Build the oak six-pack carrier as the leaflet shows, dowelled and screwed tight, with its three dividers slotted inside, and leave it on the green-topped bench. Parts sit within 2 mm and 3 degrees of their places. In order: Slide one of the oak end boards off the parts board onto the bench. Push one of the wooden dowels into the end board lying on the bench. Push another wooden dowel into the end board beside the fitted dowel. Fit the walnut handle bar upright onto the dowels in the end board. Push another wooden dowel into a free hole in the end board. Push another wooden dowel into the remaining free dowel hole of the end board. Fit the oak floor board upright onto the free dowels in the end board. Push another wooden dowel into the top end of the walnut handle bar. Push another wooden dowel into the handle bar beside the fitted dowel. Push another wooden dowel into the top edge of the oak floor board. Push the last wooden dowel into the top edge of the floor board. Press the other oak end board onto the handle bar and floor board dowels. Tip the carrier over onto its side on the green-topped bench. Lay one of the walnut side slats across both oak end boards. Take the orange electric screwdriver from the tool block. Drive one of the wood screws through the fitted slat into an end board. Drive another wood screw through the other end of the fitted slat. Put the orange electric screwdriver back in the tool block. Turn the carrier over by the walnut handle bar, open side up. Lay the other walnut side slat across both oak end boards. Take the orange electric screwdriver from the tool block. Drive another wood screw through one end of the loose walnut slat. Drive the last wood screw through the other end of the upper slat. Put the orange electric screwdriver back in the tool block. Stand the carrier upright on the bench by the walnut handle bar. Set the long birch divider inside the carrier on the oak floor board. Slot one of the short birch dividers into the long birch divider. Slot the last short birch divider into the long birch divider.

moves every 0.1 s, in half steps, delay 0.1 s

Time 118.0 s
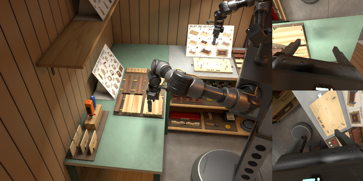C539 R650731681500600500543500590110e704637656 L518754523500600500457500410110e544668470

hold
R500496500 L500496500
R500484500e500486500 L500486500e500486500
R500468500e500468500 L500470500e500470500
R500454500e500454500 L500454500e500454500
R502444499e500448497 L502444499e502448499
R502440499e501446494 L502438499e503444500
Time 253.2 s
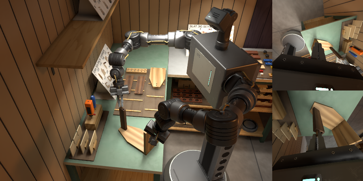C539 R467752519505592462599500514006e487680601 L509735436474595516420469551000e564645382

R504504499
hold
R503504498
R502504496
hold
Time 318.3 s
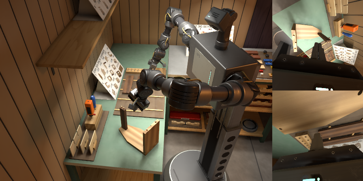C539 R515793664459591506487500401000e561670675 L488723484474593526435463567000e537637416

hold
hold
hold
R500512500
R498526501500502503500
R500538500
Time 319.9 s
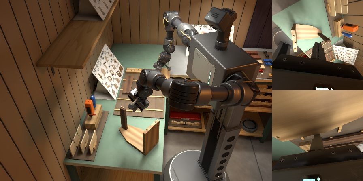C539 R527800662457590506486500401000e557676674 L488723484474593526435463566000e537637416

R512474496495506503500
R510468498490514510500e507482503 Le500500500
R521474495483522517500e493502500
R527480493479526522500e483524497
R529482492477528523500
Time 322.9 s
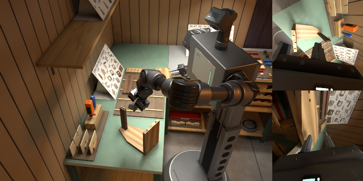C539 R563787655411536528459410486038e625708657 L488723484474593526435463567000e537637416

R537508491479528522500e580530426
R537506493479528522500e576526424
R533504494481524518500e564520431
R527504496486518515500e548514444
R515502497493510507500e526508467
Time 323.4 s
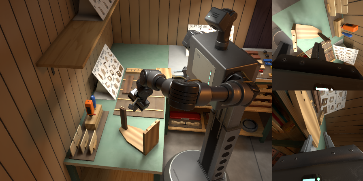C539 R571789653413527542475404509038e642714641 L488723483474593526435463567000e537637416

hold
hold
hold
hold
hold
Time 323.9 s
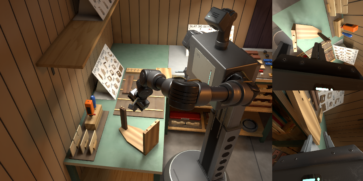C539 R572789653414526544477403512038e643714639 L488723484474593526435463567000e537637416

R501500504500496500500
R501500512500492500500e485496520
R502500516500490500500e478494528
R502500516500490500500e478496525
Re486496515
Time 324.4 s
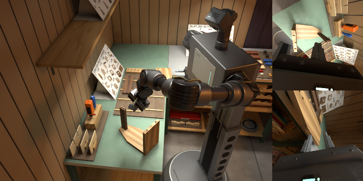C539 R572789655412526540477403511038e641714642 L488723483474593526435463566000e537637416

hold
hold
hold
hold
hold
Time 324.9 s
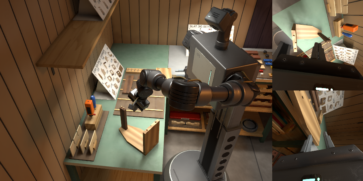C539 R572789655411526538476403510038e639713644 L488723483474593526435463566000e537637416

R497514502502500506500e510524476
R494528502505500514500e516550447
R491542501508498521500e514580419
R491546501510498525500e500594407
R486548505511500522500e486598407
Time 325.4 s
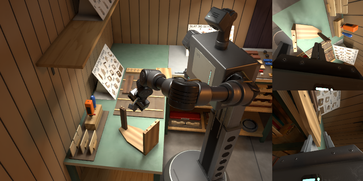C539 R571796656408513538488401506038e641726631 L488723483474593526435463567000e537637416

R479542508509500520500e474588418
R469526512506500513500e476558448
R462512515e482528481
R459500519501502502500e485508506
R457498518500500503500e482510513
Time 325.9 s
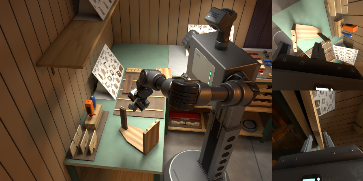C539 R564801659408502538498400501038e636739620 L488723483474593526435463566000e537637416

R461500518501500504500e479508512
R466500514
R481500508
R492498503
hold
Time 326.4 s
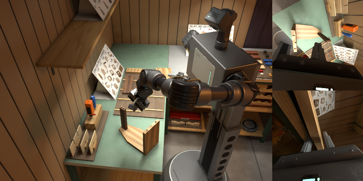C539 R557801662408500538500400500038e632741622 L488723484474593526435463567000e537637416

R500500500500500500462
hold
hold
hold
hold
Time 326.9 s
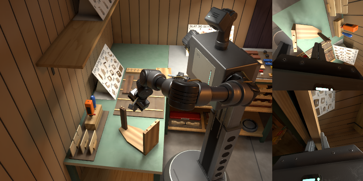C539 R557801662408500538500400500020e632741622 L488723484474593526435463567000e537637416

hold
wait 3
R499480498
R495462496498500501500
R472442488491498504500
R446434475484496509500
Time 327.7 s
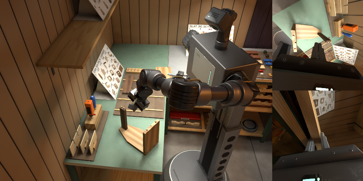C539 R556797662408501539499400501020e634737625 L488723484474593526435463567000e537637416

R416434461476494512500
R402442454472494515500
R393448453466494514500
R392448451465492513500
R400448448464490511500
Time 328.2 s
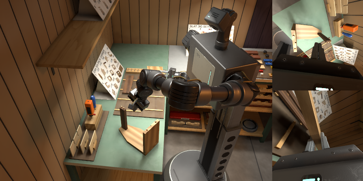C539 R532783651406503535507404527020e631730637 L488723484474593526435463567000e537637416

R410450446463488509500e460496538
R421454448460488506500
R431458448458486503500
R440460449460484502500
R448462451461482500500
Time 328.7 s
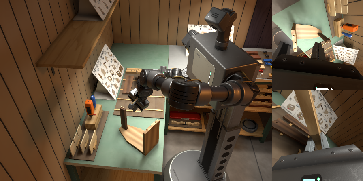C539 R515774640404510525506417555020e624728644 L488723484474593526435463567000e537637416

R455466453463482499500
R458466454462482498500
R463466455462482498500
R466466455460482496500
R471468455460482496500
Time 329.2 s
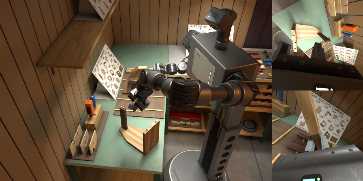C539 R504766628402519504492442581020e614720657 L488723484474593526435463567000e537637416

R471468455460482496500
R472468454462482498500e449464539
R472468454463480497500e445464536
R474468452462480495500
R475468451461482493500
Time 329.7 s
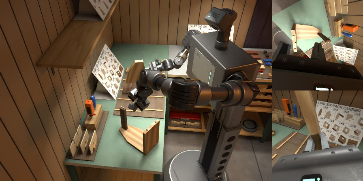C539 R497759617404522482476471593020e602711666 L488723484474593526435463567000e537637416

R479468449461482493500
R480468448463482492500
R482470444463482492500
R486470442461484490500
R488472438461484490500
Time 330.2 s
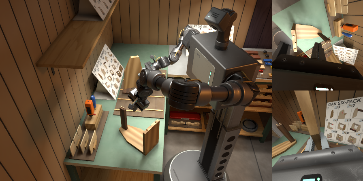C539 R492752604410521461461504592020e590706670 L488723484474593526435463567000e537637416

R489472436462484488500
R493474431464484487500
R496474429464484484500
R501476428464484484500
R503478424464484484500
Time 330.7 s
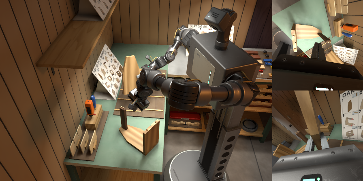C539 R490747587419518444453537580020e581707670 L488723484474593526435463567000e537637416

R506480422466484483500
R508480418466486480500
R513482415466486480500
R515482411465486478500
R517482412467484477500
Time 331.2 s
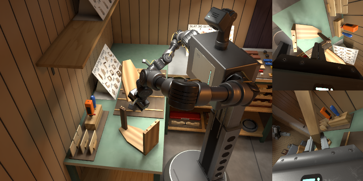C539 R492743568429514431454566560020e575716666 L488723484474593526435463567000e537637416

R517482412467484477500
R517482412467484477500
R515482411467486477500
R514484409467486477500
R515488406468484476500
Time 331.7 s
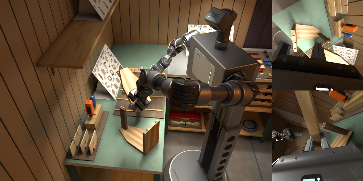C539 R495740547441508420465587534020e569730656 L488723484474593526435463567000e537637416

R514492402470484475500
R513498398472484474500
R510508390473484472500
R509516384476482470500
R508522379479482471500
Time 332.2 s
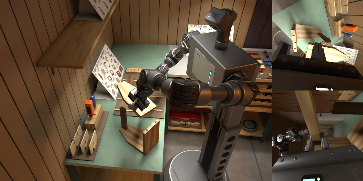C539 R497740525452502412482598512020e562744643 L488723484474593526435463567000e537637416

R508526387482482471500e462548407
R506532418488488479500e476534431
R503534456493494490500e492520461
R502524486
hold
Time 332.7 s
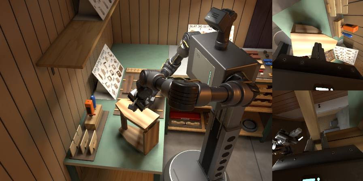C539 R498748505461501408500600501020e555754624 L488723483474593526435463566000e537638416

R503498500498500501500
hold
hold
hold
R500496500497500502500
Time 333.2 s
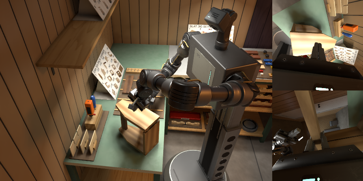C539 R498749505461501408500600501020e555754624 L488723483474593526435463566000e537637416

hold
R501498502
hold
hold
R502500503
R503504505500502500500
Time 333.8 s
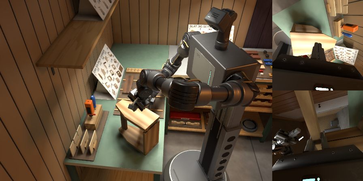C539 R498749505461500408500600500020e556754624 L488723483474593526435463566000e537637416

R503504505
R504502502
R503502500
R502506499
R500506500
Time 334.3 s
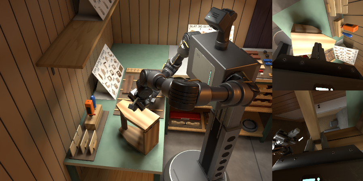C539 R499750506461501408500600500020e557755624 L488723483474593526435463566000e537637416

R500506500
R500504500
R502502499
hold
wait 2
L500512507
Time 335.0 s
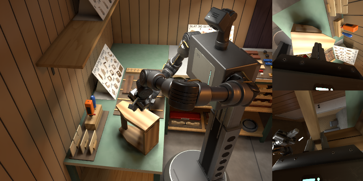C539 R499751506461500408500600500020e557755624 L488723484474593526435463567000e537637416

L497530517
L494558533503502500500
L490576544
L489584547e463558541
L491576543e466552546
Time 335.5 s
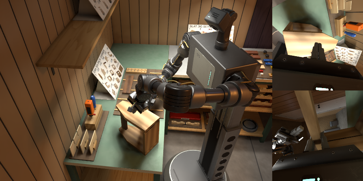C539 R499751506461500408500600500020e557755624 L486735490474593527436462567000e533645420

L494558533e477538533
R503502500 L496542522
R503504500 L498528511
R503508500 L501522504
R503514500 L500520500
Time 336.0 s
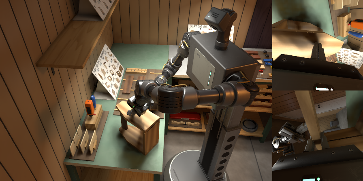C539 R499752506461499408500600499020e557755624 L485747496474593527436462567000e527655427

R503518500 L499522498
R503520500 L499526498
R503522500 L499530498
R502524499 L499536498
R502526499 L500540500
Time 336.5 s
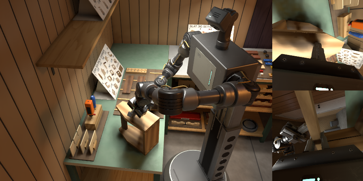C539 R499753506460500408500600500020e557755624 L485749496472592528436461566000e527657427

R502526499 L500542500
R502526499 L500544500
R502526499 L500544500
R502526499 L500544500
hold
hold
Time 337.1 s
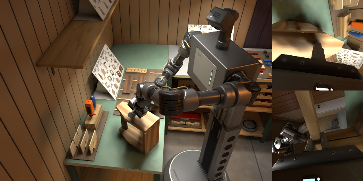C539 R499753506460500408500600500020e557755623 L485749496472592528437460566000e527657427

hold
R502528499 L500546500
hold
L500548500
hold
hold
R502530499
R502532499
hold
hold
hold
R503534500 L498550501
L498552501
hold
hold
hold
R502536499
R502538499
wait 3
R502528499 L500538500
R502518499 L500524500
